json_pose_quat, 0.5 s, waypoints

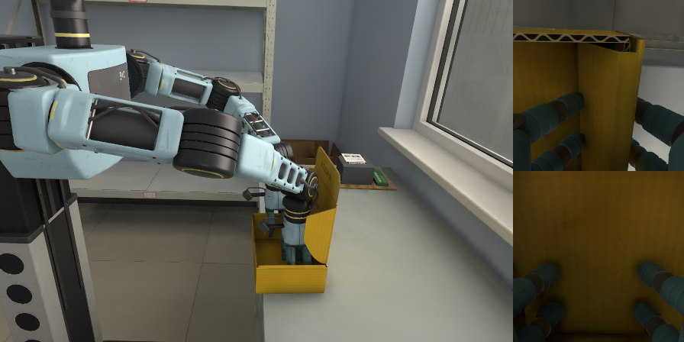R 521 -29 798, 3 0 -100, -8 100 0, 61, tips 18 -39 131, 19 38 131, -19 38 131, -19 -38 131. L 484 116 808, 5 1 -100, -6 100 1, 21, tips 18 20 130, 19 -18 130, -19 -18 129, -19 20 130. Base. Camera 411 -719 1331, 1 92 -38, 100 0 3
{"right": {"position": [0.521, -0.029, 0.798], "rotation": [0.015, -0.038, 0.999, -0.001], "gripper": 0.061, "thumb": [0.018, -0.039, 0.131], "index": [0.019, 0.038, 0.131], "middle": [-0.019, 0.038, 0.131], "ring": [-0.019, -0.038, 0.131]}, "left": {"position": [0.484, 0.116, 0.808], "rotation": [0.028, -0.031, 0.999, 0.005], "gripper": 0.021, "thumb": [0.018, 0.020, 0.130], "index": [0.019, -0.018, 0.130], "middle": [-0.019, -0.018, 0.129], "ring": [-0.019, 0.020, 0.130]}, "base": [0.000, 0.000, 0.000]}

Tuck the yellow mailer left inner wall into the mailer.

{"right": {"position": [0.520, -0.032, 0.782], "rotation": [0.027, -0.038, 0.999, 0.002], "thumb": [0.018, -0.037, 0.131], "index": [0.019, 0.040, 0.131]}, "left": {"position": [0.483, 0.113, 0.807], "rotation": [0.023, -0.028, 0.999, 0.006], "gripper": 0.026, "thumb": [0.018, 0.022, 0.130], "index": [0.019, -0.021, 0.131], "middle": [-0.019, -0.021, 0.130], "ring": [-0.019, 0.021, 0.130]}}
